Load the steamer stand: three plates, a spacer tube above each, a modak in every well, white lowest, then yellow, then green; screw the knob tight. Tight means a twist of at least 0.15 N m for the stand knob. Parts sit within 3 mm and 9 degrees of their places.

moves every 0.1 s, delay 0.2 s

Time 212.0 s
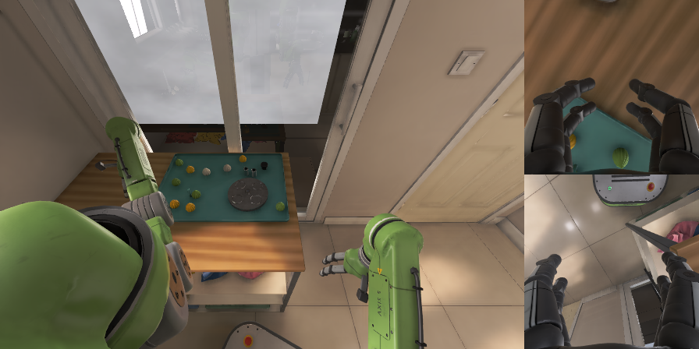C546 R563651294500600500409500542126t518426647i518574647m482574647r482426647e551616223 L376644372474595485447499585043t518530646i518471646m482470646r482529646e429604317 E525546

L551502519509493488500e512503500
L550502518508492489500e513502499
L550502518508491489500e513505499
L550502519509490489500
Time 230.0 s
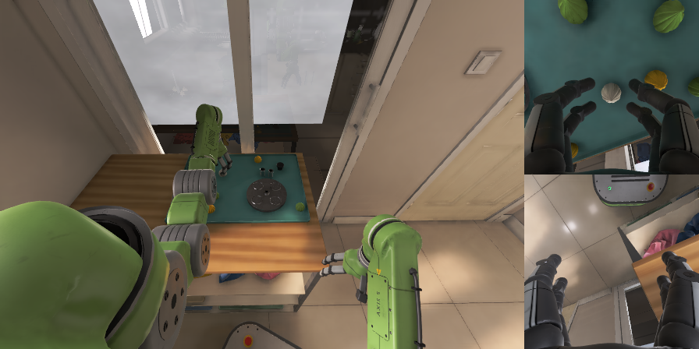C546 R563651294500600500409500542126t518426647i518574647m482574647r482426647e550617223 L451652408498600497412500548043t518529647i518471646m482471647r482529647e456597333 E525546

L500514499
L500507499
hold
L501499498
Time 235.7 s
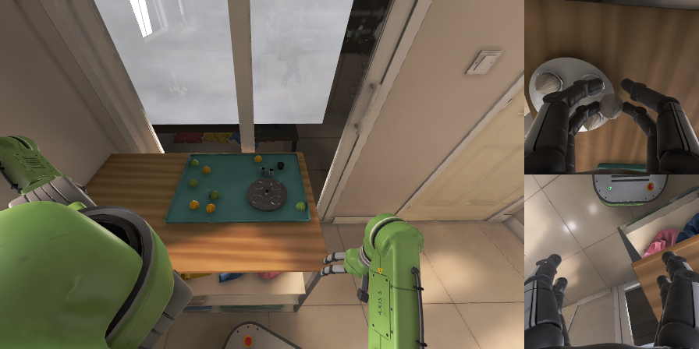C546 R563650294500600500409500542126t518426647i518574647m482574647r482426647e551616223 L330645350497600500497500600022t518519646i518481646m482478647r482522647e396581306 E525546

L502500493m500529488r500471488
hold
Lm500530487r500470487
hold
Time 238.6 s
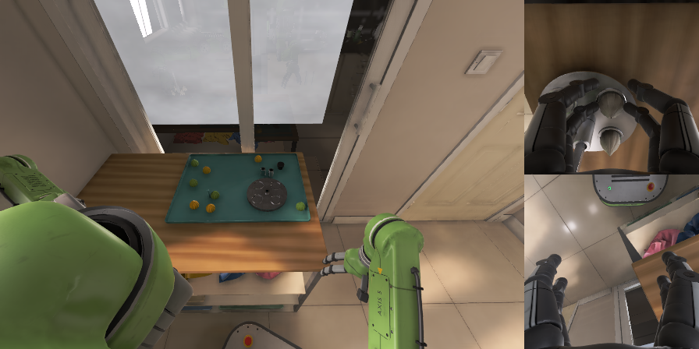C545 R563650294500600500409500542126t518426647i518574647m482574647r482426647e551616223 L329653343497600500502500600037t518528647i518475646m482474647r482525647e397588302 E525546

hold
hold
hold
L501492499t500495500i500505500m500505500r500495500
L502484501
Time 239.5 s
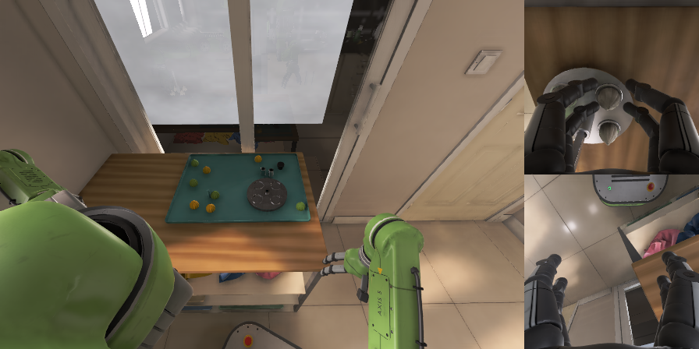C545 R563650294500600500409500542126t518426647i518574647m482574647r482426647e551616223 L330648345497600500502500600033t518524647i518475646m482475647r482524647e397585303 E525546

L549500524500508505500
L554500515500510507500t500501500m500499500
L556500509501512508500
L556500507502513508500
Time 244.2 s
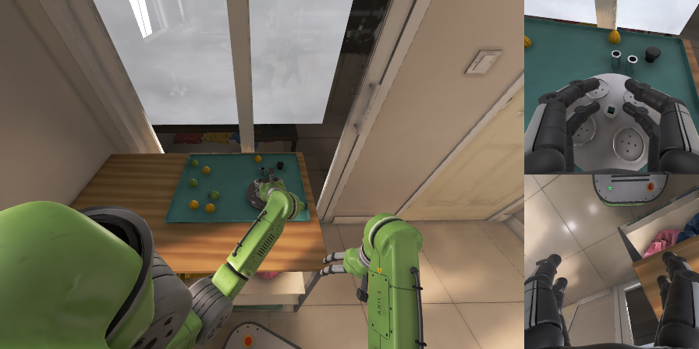C545 R563650294500600500409500542126t518426647i518574647m482574647r482426647e550616223 L504649381483556581598500520032t518524646i518476646m482476646r482524646e467629271 E525546

hold
hold
L499500499
hold
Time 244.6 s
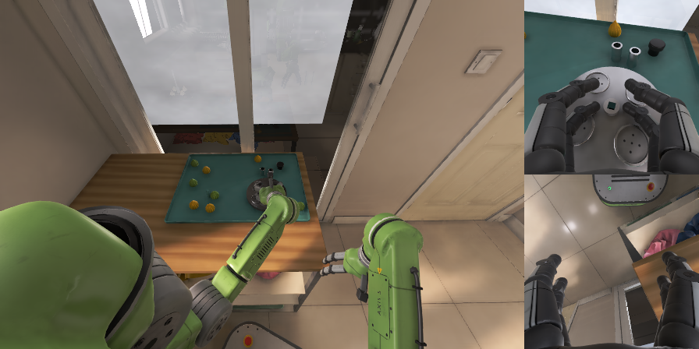C545 R563650294500600500409500542126t518426647i518574647m482574647r482426647e550616223 L504653381483556581598500521032t518524646i518476646m482476646r482524646e467630271 E525546

hold
L500500499
hold
L500501499
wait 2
L500501499t500495500i500505500m500505500r500495500
L500501500499500500500t500489500i500511500m500511500r500490500
Lt500489500i500512500m500512500r500488500
Lt500498499i500504499m500505499r500495499
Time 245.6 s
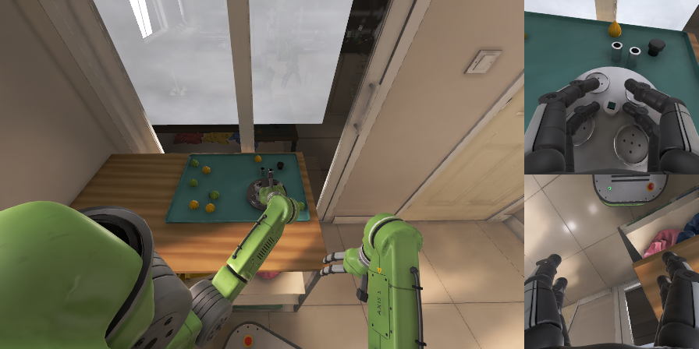C545 R563650294500600500409500542126t518426647i518574647m482574647r482426647e550616224 L504654381483556581598500520030t518523646i518477646m482476647r482523646e467630271 E525546

Lt500496497i500509496m500512495r500489495
Lt500490494i500516491m500521490r500480490
Lt500486493i500521489m500527487r500474487
Li500514493
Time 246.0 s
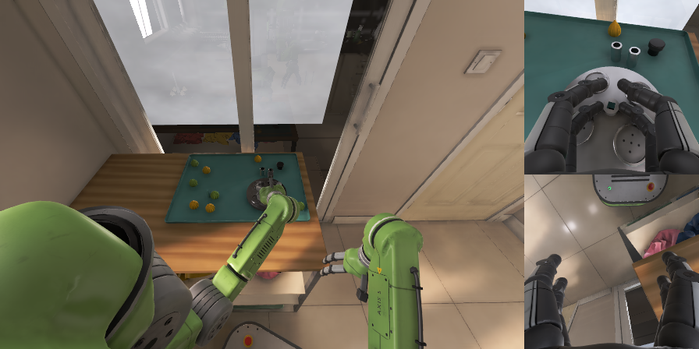C545 R563650294500600500409500542126t518426647i518574647m482574647r482426647e550616224 L504654382483556581598500520010t518514645i518488645m482482647r482518647e467630271 E525546

Lt500492497
Li500510495
hold
L500497499
L499490499500499500500
L495478500501496500500
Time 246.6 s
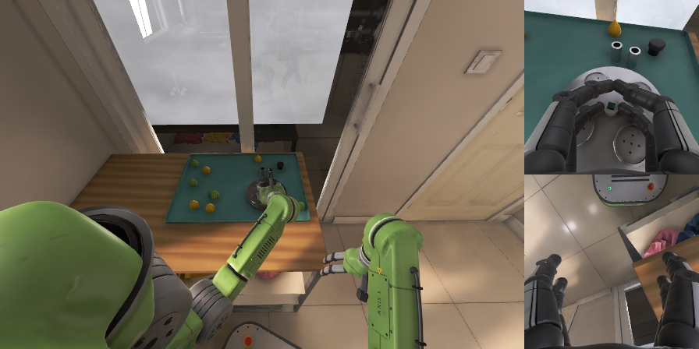C545 R563650294500600500409500542126t518426647i518574647m482574647r482426647e550616224 L504654382483556581598501521000t518508643i518496641m482483646r482517646e467630271 E525546

L488467502501491499500
L479465506500487500500
L470471509500483500500
L462478509500481500500t500493496
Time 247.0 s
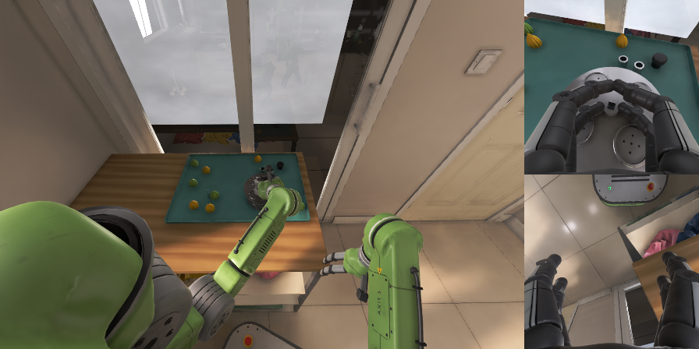C545 R563650294500600500409500542126t518426647i518574647m482574647r482426647e550616223 L500644382476556579596500529000t518508643i518496641m482483646r482517646e469627273 E525546

L455481506500481500500
L450483502500481500500
L448484499500482500500
L448485497500483501500
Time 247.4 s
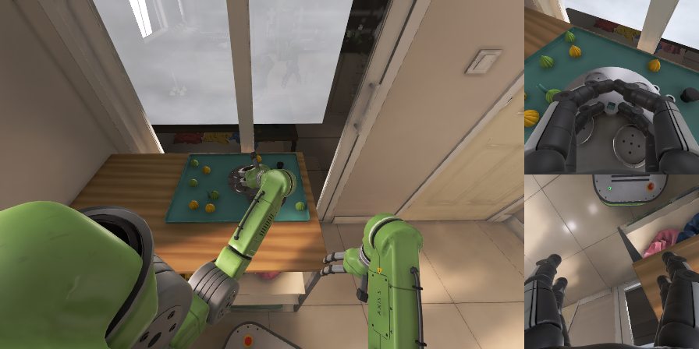C546 R563650294500600500409500542126t518426647i518574647m482574647r482426647e550616223 L483635385456556570585500553000t518508643i518496641m482483646r482517646e471623279 E525546

L448485496500483501500
L448486495500483501500
L448486494500484501500
L448486492500485501500
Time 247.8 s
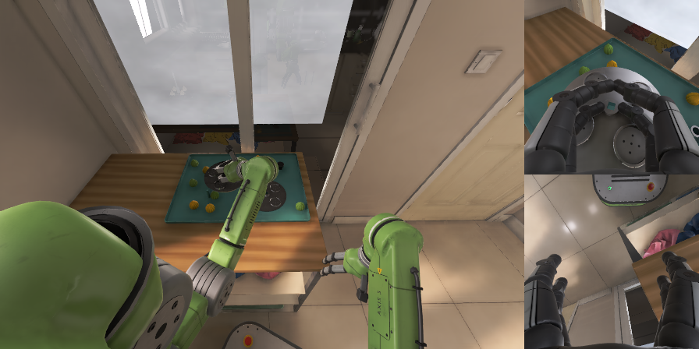C545 R563650294500600500409500542126t518426647i518574647m482574647r482426647e550616223 L460629384440556557569500572000t518508642i518496641m482483646r482517646e469621282 E525546

L448486490500485500500
L448487487500485500500
L449488486500486501500
L449487484500486501500
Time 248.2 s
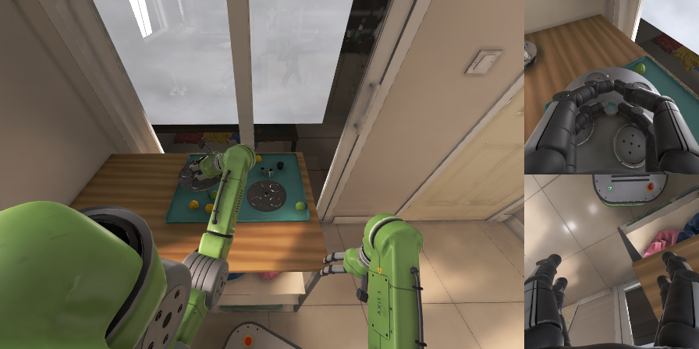C545 R563650294500600500409500542126t518426647i518574647m482574647r482426647e550616223 L438624380429557543552500586000t518508642i518496641m482483646r482517646e466619284 E525546

L450487482500486501500
L451488480500486500500
L452488478500486500500
L453488476500486501500
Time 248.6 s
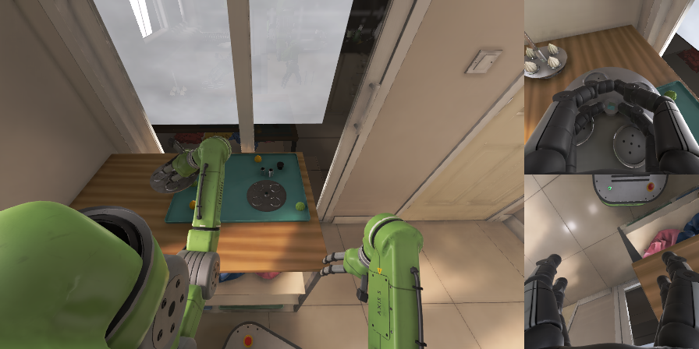C545 R563650294500600500409500542126t518426647i518574647m482574647r482426647e550616223 L416619373422556527533501594000t518508642i518496641m482483646r482517646e462617286 E525546

L454488474500487501500
L455487471500487501500
L457487469501486501500e488497503
L458487468500486500500e487497504
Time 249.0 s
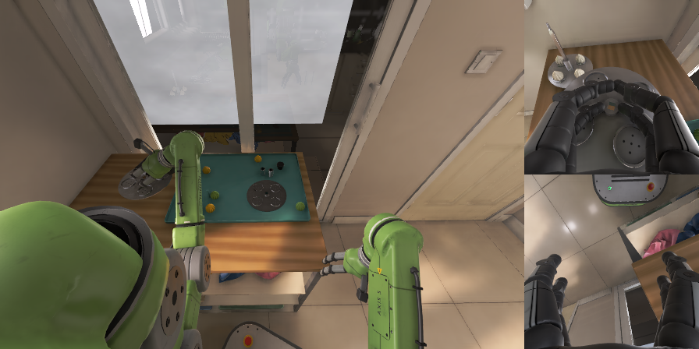C546 R563650294500600500409500542126t518426647i518574647m482574647r482426647e550616223 L396615363418556512514501599000t518508642i518496641m482483646r482517646e457615288 E525546

L459487468500486500500e486495506
L458486468500485501500
L457486470500485501500
L455487474500487500500
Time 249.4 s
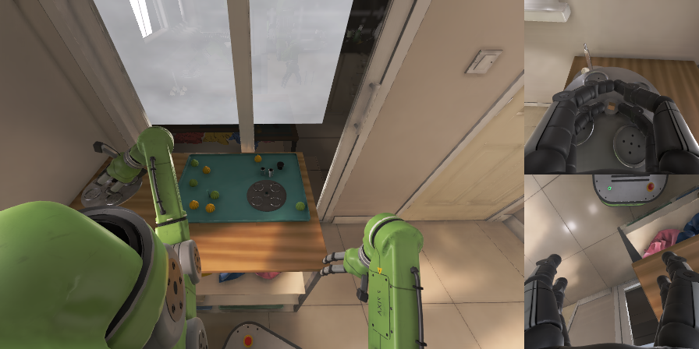C545 R563650294500600500409500542126t518426647i518574647m482574647r482426647e550616223 L377609349417556495494500600000t518508642i518496641m482483646r482517646e452613289 E525546

L453489477500491500500
L453493480500495501500
L454498483500498501500
L462500486
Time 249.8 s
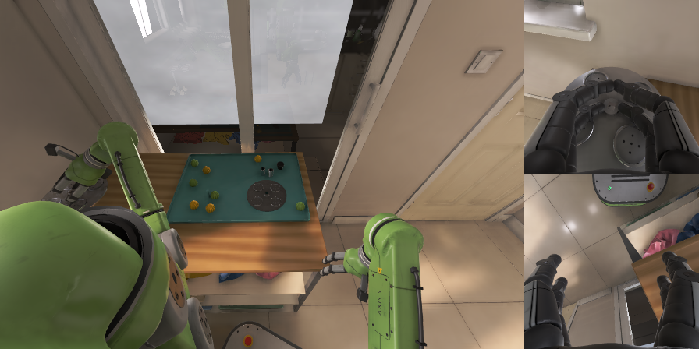C546 R563650294500600500409500542126t518426647i518574647m482574647r482426647e551616223 L357605338420556481477501597000t518508642i518496641m482483646r482517646e443609293 E525546

L474501490
L487501495
L496500498
hold
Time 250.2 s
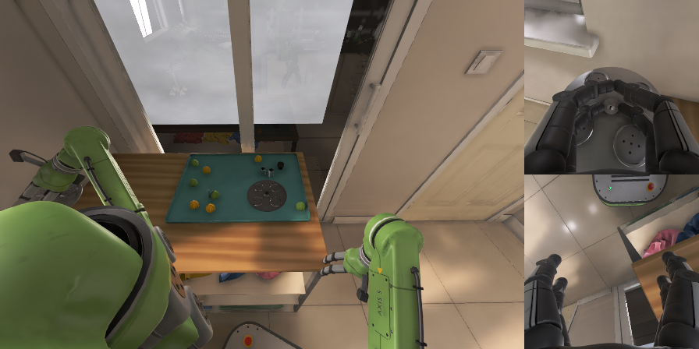C545 R563650294500600500409500542126t518426647i518574647m482574647r482426647e551616223 L343606333420556479476501597000t518508642i518496641m482483646r482517646e435609294 E525546

hold
hold
hold
hold
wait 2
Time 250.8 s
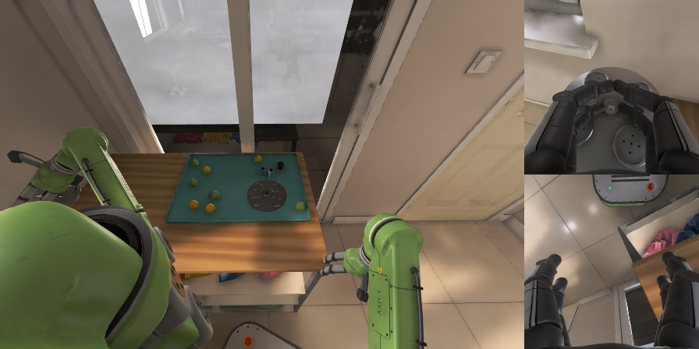C545 R563650294500600500409500542126t518426647i518574647m482574647r482426647e551616223 L342606333419556480476500597000t518508642i518496641m482483646r482517646e435609294 E525546

hold
L499503498
L498508497501499500500
L498510497
L500509498
L501510498
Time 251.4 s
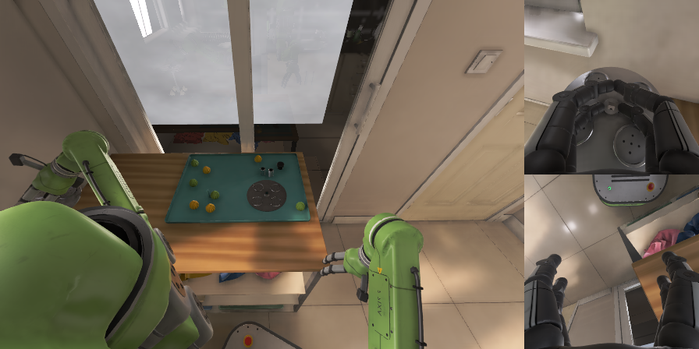C545 R563650294500600500409500542126t518426647i518574647m482574647r482426647e551616223 L342608333420556480475500597000t518508642i518496641m482483646r482517646e435610293 E525546

L501510499
L501511499
L501511499
L500513498
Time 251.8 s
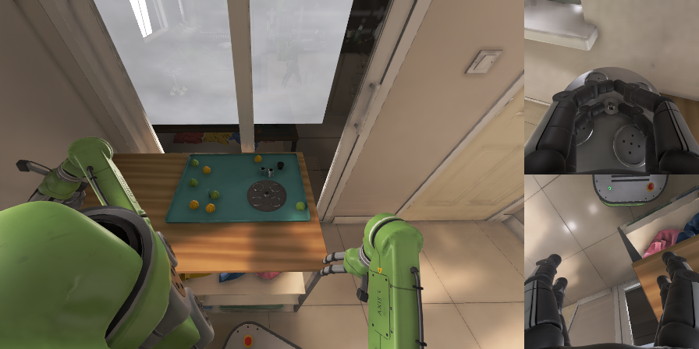C545 R563650294500600500409500542126t518426647i518574647m482574647r482426647e551616223 L341613333420556480475500597000t518508642i518496641m482483646r482517646e435612292 E525546

L500515499
L501524499
L501532499
L501536499
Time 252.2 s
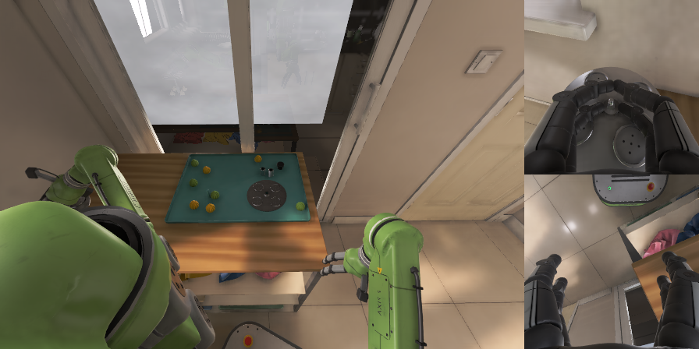C545 R563650294500600500409500542126t518426647i518574647m482574647r482426647e551616223 L341620333419556480475500597000t518508642i518496641m482483646r482516645e436615291 E525546

L501534499
L501527499
L501517499
L501507499
